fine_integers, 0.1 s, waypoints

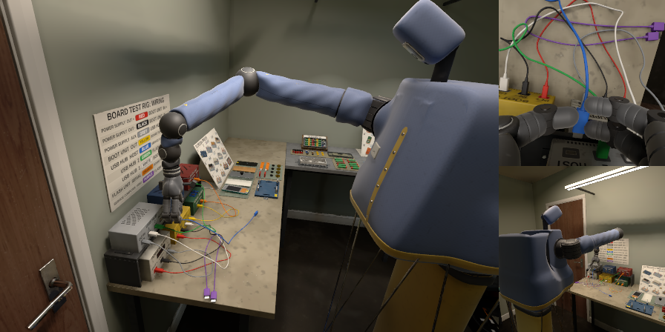R 828 -44 162, -6 10 -99, -6 99 10, 5, tips 0 -15 159, 15 12 160, -15 14 161. Base. Camera 532 771 739, 4 -92 -38, -100 -6 5
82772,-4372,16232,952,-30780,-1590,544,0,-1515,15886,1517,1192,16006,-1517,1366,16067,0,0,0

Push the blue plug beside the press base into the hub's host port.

85229,-4609,15628,550,-30827,-1486,0,0,178,14788,1517,-107,15209,-1517,-184,15220,6,4,-1
